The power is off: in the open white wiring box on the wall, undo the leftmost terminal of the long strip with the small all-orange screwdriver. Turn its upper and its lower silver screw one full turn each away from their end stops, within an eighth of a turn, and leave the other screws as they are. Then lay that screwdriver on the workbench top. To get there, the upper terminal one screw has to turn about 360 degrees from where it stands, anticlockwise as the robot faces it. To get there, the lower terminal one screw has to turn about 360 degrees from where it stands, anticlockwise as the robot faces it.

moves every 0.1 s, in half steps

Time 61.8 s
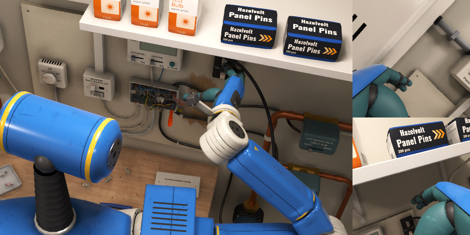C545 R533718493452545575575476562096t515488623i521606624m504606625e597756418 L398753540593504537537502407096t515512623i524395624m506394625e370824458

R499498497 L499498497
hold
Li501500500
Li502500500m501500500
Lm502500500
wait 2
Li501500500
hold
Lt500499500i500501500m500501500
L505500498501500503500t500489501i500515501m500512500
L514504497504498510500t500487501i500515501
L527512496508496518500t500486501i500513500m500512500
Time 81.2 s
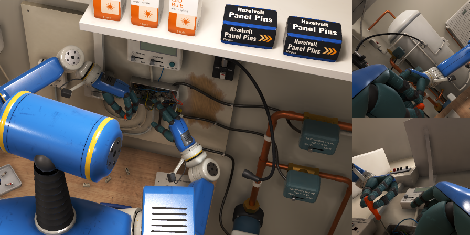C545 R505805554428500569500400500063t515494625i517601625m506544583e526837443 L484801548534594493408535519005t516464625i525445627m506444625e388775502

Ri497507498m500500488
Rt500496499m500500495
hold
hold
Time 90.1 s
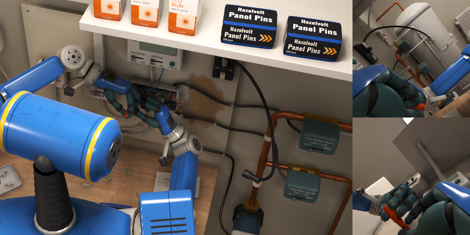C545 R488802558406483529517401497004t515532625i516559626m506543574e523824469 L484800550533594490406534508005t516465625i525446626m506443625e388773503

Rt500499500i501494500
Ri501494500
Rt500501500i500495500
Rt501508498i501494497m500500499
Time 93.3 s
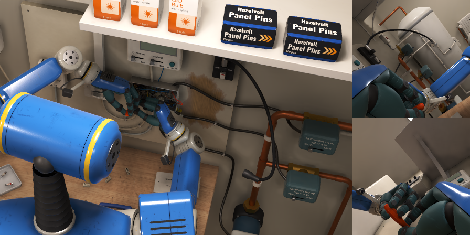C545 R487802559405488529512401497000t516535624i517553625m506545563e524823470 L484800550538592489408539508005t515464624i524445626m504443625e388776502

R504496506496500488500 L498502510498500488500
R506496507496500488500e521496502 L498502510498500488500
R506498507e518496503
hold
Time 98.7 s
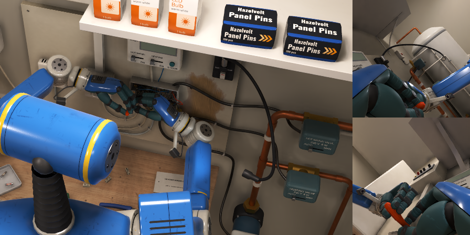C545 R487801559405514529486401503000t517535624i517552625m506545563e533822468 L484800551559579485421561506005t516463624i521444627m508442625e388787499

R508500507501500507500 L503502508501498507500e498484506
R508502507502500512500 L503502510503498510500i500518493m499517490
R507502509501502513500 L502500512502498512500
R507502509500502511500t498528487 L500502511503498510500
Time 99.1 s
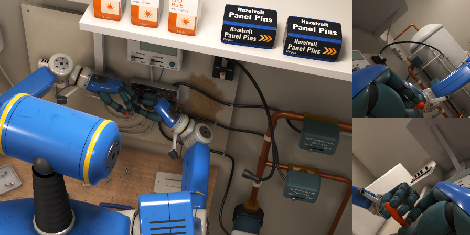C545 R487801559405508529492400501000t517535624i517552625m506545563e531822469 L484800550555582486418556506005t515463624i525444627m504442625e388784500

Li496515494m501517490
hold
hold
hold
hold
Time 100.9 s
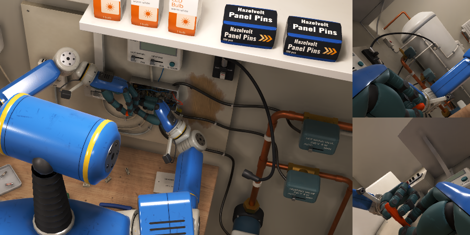C545 R487802559405492529508400498000t516536624i517553625m506545563e526823470 L484800550542590489410543507005t514464624i525445626m506443625e389778502

R506502500503502514500t498520492i503482492 L501500507503500514500t495481493i497511496m500512494
R508500497503502514500t498518493i503483493 L503500503503500514500m497509495
R507500494503500514500 L504498501504500512500t496482493i497510496
R506498496503500510500t498517493i498485493 L502498501503498510500m498510495
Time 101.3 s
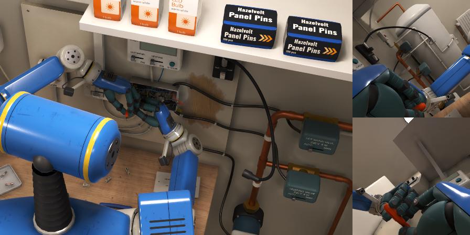C545 R487802559406483530517402497000t516535624i527552625m506545563e523823470 L484801551533594490406534508005t513464625i525445626m508443624e389774503

Rt497519493i491488495
Rt498519493 Lt497483494
Rt501517494i499485493 L499496504502500501500
Lt499483494i497509497
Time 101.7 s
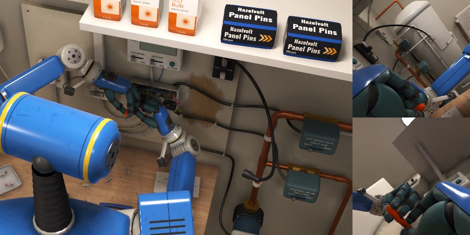C545 R487802558406481529519402496000t512536623i516554626m506545563e522823469 L484800550532594491406533508005t513465625i525446626m507443624e389773503

R510498502
hold
R503498499
hold
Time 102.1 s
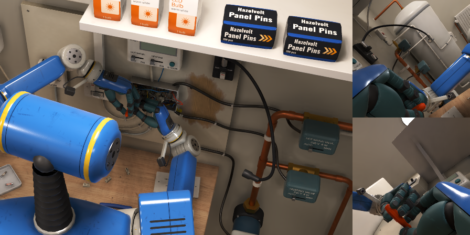C545 R487802559406481529519402496000t514536623i520553625m506545563e522823469 L484800551532594491406532508005t513465625i525446626m507443624e389773503

Rt503516494
Lt500482494
R503498499
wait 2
Rt504516494
hold
Rt502508498i499491497 Lt501482494i497510496
Rt499500500i500499500
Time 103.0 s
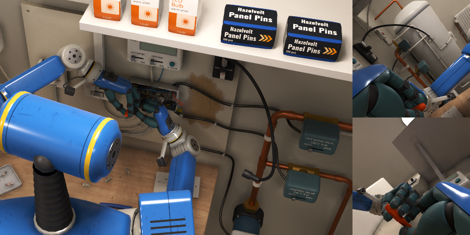C545 R487802559406481529519402496000t515536624i520554626m506545563e522823470 L484800551531594491406532508005t514465625i525446626m507444624e389773503

Rt499498500i500502500 Lm499509496
Rt500496500i501504500
Rt500495500i499508499m500499503
R500498500t501495500i498509499m500499506
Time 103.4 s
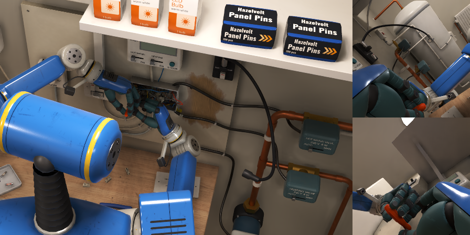C545 R487802559406481529519402496006t514531624i520560625m506544565e522823470 L484800551531595491406532508005t514465625i525446626m507444624e389773503

Rt501499500i496508499m500500506
Ri496505500m500500506 L501498503
Rt500501501i497500501m500500505
Ri499498501m500499504
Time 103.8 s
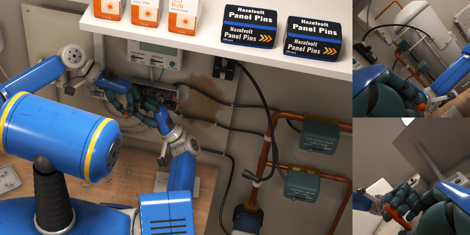C545 R487802559406481529519402496009t515530624i516566626m506544572e522823470 L484800551531595491406532508005t514465625i525446626m507444625e389773503

R503498497m500500502 Lt502481494
R509498495m500500501
R509498495
R506498496
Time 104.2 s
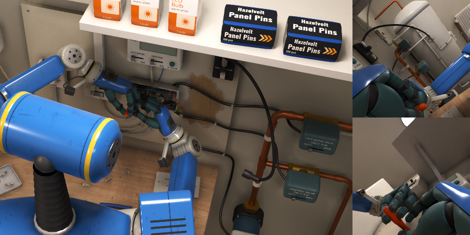C545 R488802558406481529519402496008t515530625i516564626m506544574e522824469 L484800551531595491406532508005t515465625i525446626m507444625e389773503

hold
hold
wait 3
R501500503 Lt503481493
hold
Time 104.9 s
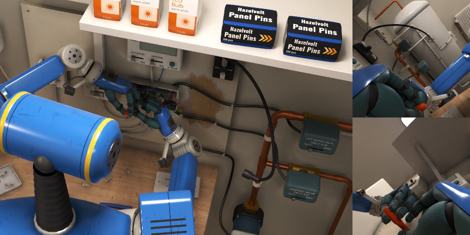C545 R488802558406481529519402496008t515530625i516564626m506544574e522824469 L484800551531595491406532508005t515465625i525446626m507444625e389773503

hold
hold
Rt500506500i500494500
hold
Rt500506500i500493500
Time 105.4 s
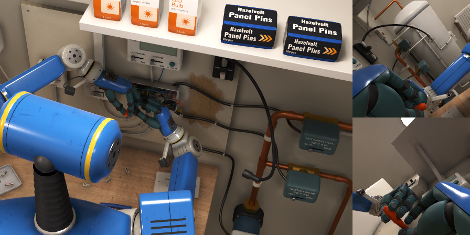C545 R488802558406481529519402496003t515534625i516560626m506544574e523823469 L484800551531595491406532508005t515465625i525446626m507444625e389773503

Rt501501499i501493499
Rt500500499i501493499
Rt501506498i501495498
Rt501514496i502490496m500500498
Rt502520494i503485494m500500497
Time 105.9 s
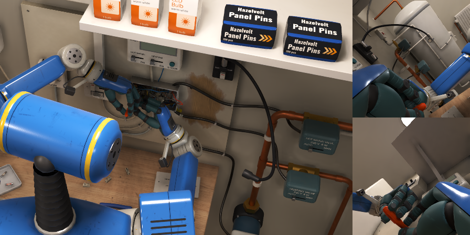C545 R488802558406481529519402496000t515535624i516555625m506544573e523823469 L484800551531595491406532508005t515465625i525446626m507444625e389773503

Rt502520493i503484493m500500497
Rm500500497
Ri502483493m500500497
Rm500500497
Rm500500497
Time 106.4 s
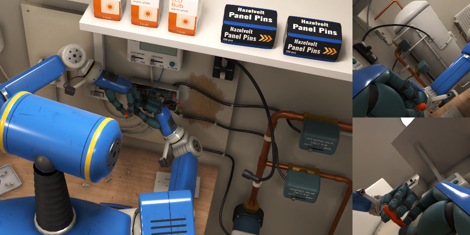C545 R488802558406481529519402496000t515536624i518555626m506544567e523823469 L484800551531595491406532508005t515465625i525446626m507444625e389773503

hold
Rm500500497
hold
hold
Rm500501498
Lt504481493i497510496m499508496
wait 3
R499496502 L500498500
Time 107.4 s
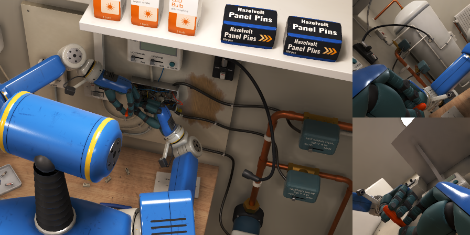C545 R488802558406481529519402496000t515536624i518555626m506545563e523823469 L484800551531595491406532508005t516465625i525446626m507444625e389773503

L499498497
R500496504
hold
hold
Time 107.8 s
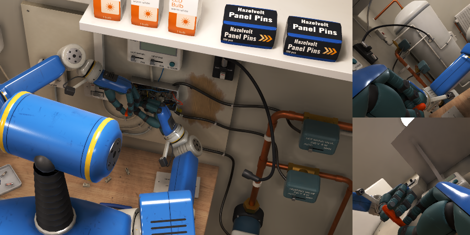C545 R488802559406481529519402496000t517536624i518555626m506545563e523823470 L484800551531595491406532508005t515465625i525446626m507444625e389773503

R499498502
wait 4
L500500500
hold
hold
Rt501518494 Lt503485495i498508497m499506497
Lt501495499i499503499m500502499
Lt500501500i500499500m500499500
Lt500503500i500497500m500497500
Lt500504500i500494500m500495500
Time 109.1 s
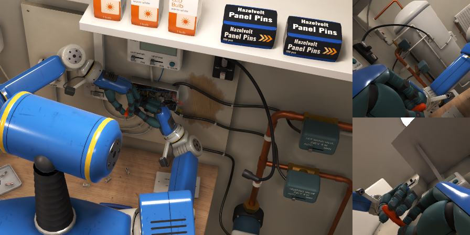C545 R488802559406481529519402496000t517536625i518555626m506545563e523823470 L484800551531595491406532508010t515468625i525444626m507442625e389773503

Lt501512499i500484499m500486500
Lt500509499i499486499m500490500
Lt500505499i499491499
Li499498500m499499501
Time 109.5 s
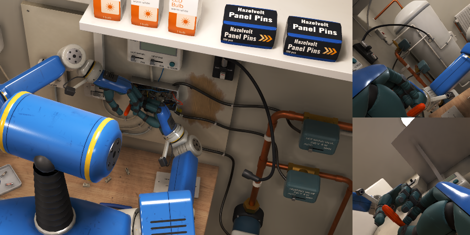C545 R488802559406481529519402496000t517536625i518555626m506545563e523823470 L484800551531595491406532508031t515477624i524430625m507431625e389773503

Lt500499500
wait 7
Lm501500499
L497494497500502496500
L492490493501504492500
L486486486503508486500
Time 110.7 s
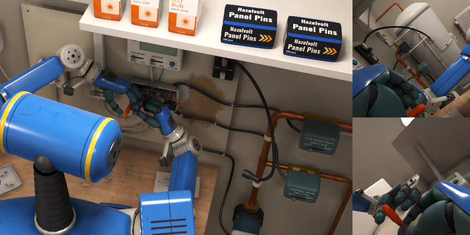C545 R488802559406481529519402496000t517536625i518555626m506545563e523823470 L484800550533594491406534509030t515476624i523431625m507431625e388774503

L481484482504510484500m499500501
L481482482502510484500
L484484485502508486500
L489488489503506488500
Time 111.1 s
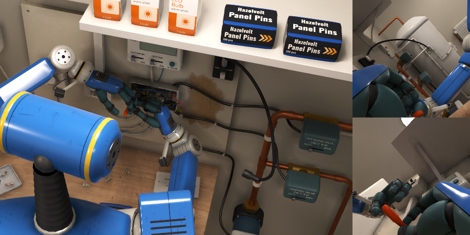C545 R488802559406481529519402496000t517536625i518555626m506545563e523823470 L481796547543590491411544516031t515476624i523431625m506431626e384778501

L492492493503504493500
L498494495501502496500
hold
hold
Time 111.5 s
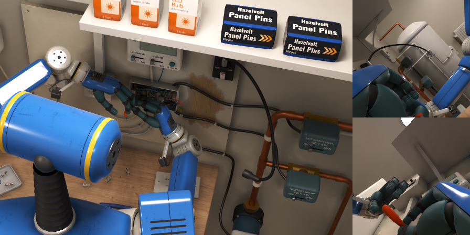C545 R488802559406481529519402496000t517536625i518555626m506545563e523823470 L480796546546588491413547518031t515476624i523431625m506431626e383779500

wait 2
Lt500501501i500498501m500501499
Lt500508502i499489502m499509494
Lt500521502i497477502m499522477
Lt500529499i494473499m500522462
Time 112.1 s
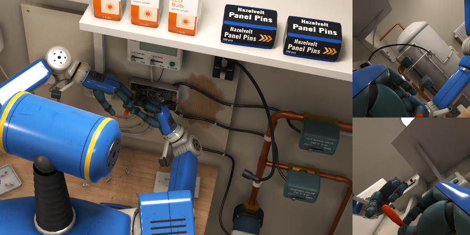C545 R488802559406481529519402496000t517536625i518555626m506545563e523823470 L480796546546588491413547518044t515490627i522413628m505448610e383779500

Lt500527497i493476496m501514462
Lm501503476
Lt500508498m500502490
Lm500501494
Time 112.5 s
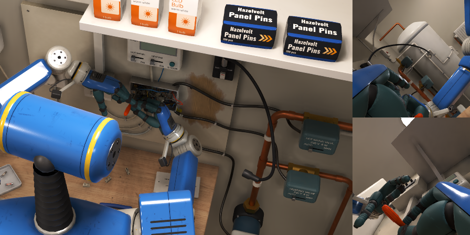C545 R488802559406481529519402496000t517536625i518555626m506545563e523823470 L480796546546588491413547518071t515511623i516395624m506456578e383779500

hold
Lt500489501i499516501
hold
Lt500486501i500514501
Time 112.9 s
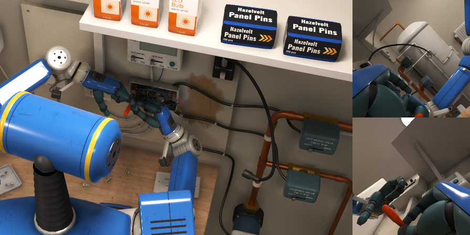C545 R488802559406481529519402496000t517536625i518555626m506545563e523823470 L480796546546588491413547518053t515501625i515410625m506457575e383779500

Lt500489500i500512500
Lt500489500i500513500
Lt500489500i500511500
Lt500489500i500512500
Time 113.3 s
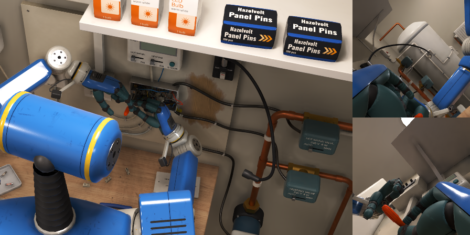C545 R488802559406481529519402496000t517536625i518555626m506545563e523823470 L480796546546588491413547518033t515488625i515423625m506457575e383779500

Lt500490500i500512500
Lt500491500i500508500
Lt500490500i500506500
Li500501500
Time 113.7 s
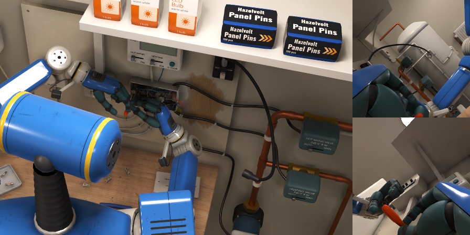C545 R488802559406481529519402496000t517536625i518555626m506545563e523823470 L480796546546588491413547518016t515476625i515434626m506457575e383779500

Lt501497499i501507499m500500499
Lt500496500i500502500
Lt500495499i500505499
Lt500489497i501509497m500500497
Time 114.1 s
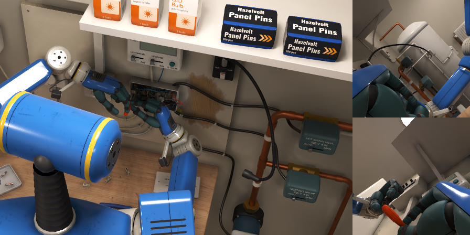C545 R488802559406481529519402496000t517536625i518555626m506545563e523823470 L480796546546588491413547518008t515471624i516438625m506457574e383779500

Lt500499500i500499500m500500501
L500498500
hold
L501498503
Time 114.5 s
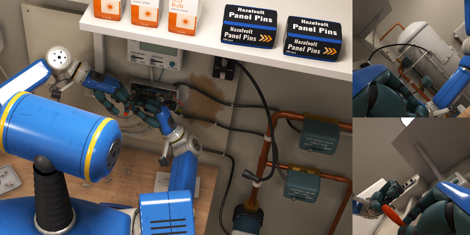C545 R488802559406481529519402496000t517536625i518555626m506545563e523823470 L480796546546588491413547518009t515470624i516437625m506457575e383779500

hold
L501498503
L502498505
L502498505
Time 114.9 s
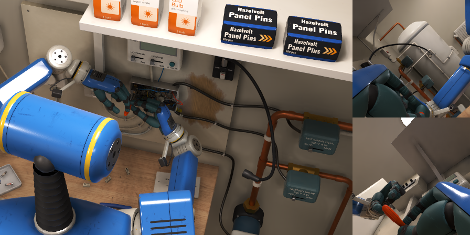C545 R488802559406481529519402496000t517536625i518555626m506545563e523823470 L480796547546588491413547518009t515471624i516436625m506457575e384779500

L504500506
L504502506
L504504506
L504504506
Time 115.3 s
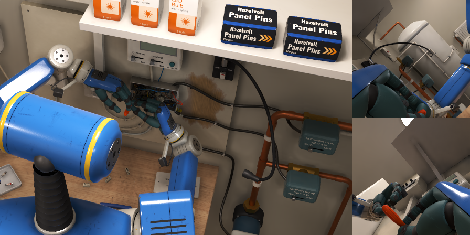C545 R488802559406481529519402496000t517536625i518555626m506545563e523823470 L481796548546588491413547518009t515471624i516436625m506457575e385779501

L506506507
L506506507
L507506505
L505506504
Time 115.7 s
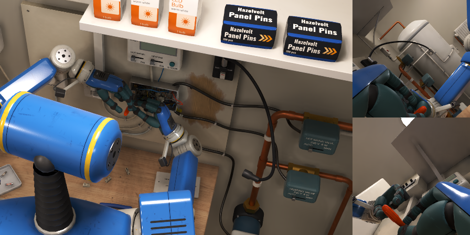C545 R488802559406481529519402496000t517536625i518555626m506545563e523823470 L482798550546588491413547518009t515471624i516436625m506457575e387779501

L506506502
L506508502
L506506502
L504506501
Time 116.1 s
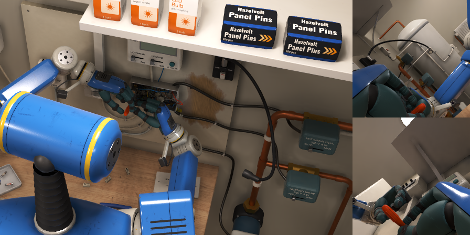C545 R488802559406481529519402496000t517536625i518555626m506545563e523823470 L483799551546588491413547518009t515471624i516436625m506457575e388780501

L502504501
L503504499
hold
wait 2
Lt500495500i500504500
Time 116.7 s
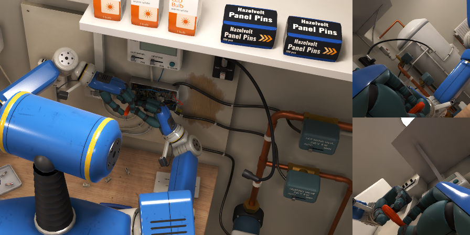C545 R488802559406481529519402496000t517536625i518555626m506545563e523823470 L484800551546588491413547518009t515471624i516436625m506457575e389781501

hold
Lt500495500i500505500
Lt500496500i500505500
Lt500501500i501505500
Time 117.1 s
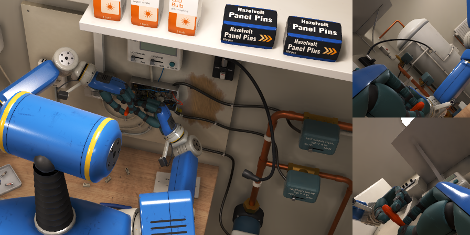C545 R488802559406481529519402496000t517536625i518555626m506545563e523823470 L483800551546588491413547518002t515466625i516442626m506457575e389781501

Li501505500
Lt500495499i500503499m500500499
Lt501487496i501508496m500500497
L501498498t501481494i502513494
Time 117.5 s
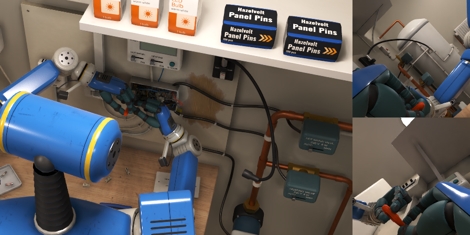C545 R488802559406481529519402496000t517536625i518555626m506545563e523823470 L483800551546588491413547518001t515466625i516444626m506457574e389781501

Lt502482494i503515494m500500497
Lm500500497
Lm500500497
Lm500500497
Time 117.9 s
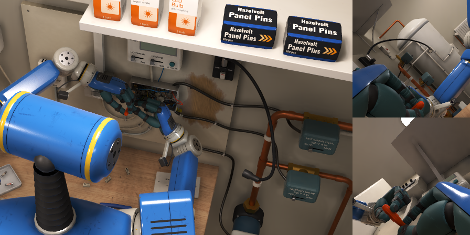C545 R488802559406481529519402496000t517537625i518555626m506545563e523823470 L484800551546588491413547518000t516464624i517444625m506456570e389781501

Lm500500497
hold
Lm500500497
hold
Lm500500497
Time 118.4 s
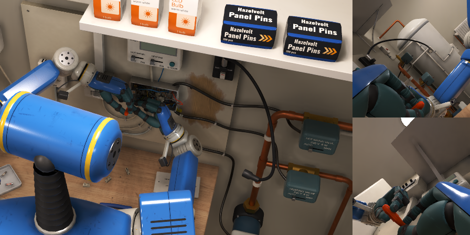C545 R488802559406481529519402496000t517537625i518555626m506545563e523823470 L484800551546588491413547518000t516464624i517444625m506456565e389781501

hold
hold
R500500500t500509497i500491496 L500496500m500499499
R499500497t500499500i500499500
R500498496t500498500i500502500 L501498503
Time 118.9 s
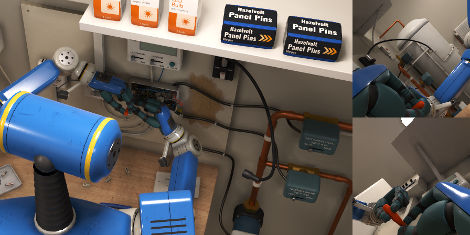C545 R488802559406481529519402496000t517536625i517557626m506545563e523823470 L484800551546588491413547518000t516464624i517444625m506455563e389780501

Rt500496500i500503500 L501498503
R499498497t500496500i500504500
R497498497i500503500
Ri500502500m500500502
